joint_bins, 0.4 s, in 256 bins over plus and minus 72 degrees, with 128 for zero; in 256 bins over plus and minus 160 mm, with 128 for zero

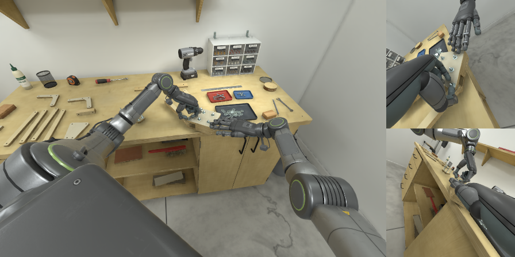R joints 64 -14 22 63 -67 -87, 681 244 910, -4 38 -92, -10 92 38, 27, tips 66 123 89, 30 164 123, 4 172 131, -20 166 123, -47 145 104. L joints 24 46 88 66 -81 -31, 653 467 961, -1 1 -100, -77 64 1, 9, tips 21 -37 128, 21 -75 130, 7 -52 87, -12 -49 75, -26 -47 68. Torso joints 812. Camera 122 52 1545, 58 42 -70, 59 -81 0

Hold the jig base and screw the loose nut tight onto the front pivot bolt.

128 128 128 128 128 128 28 128 128 128 128 128 128 130 128 128 128 128 128 128 128 128 123 121 148 84 122 193 20 128 128 128 128 128 128 128 129 129 128 128 130 129 128 129 128
